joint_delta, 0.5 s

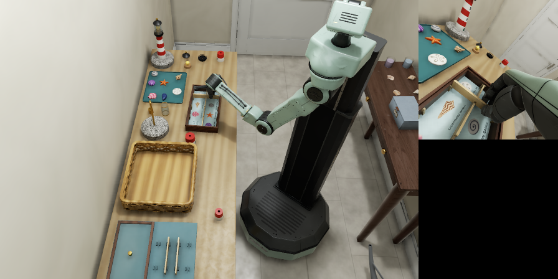R joints 86 23 88 -32 -87 51, 21 -624 56, -4 -3 -100, -79 -61 5, 0, tips 19 45 149, 30 65 150, 8 64 150, -13 52 67. Torso joints 633. Base. Camera 1151 342 1522, -47 -41 -79, -65 76 0

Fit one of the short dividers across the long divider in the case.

R500498486500513508501t499511496i499494498m499494496r500500500 B500500500
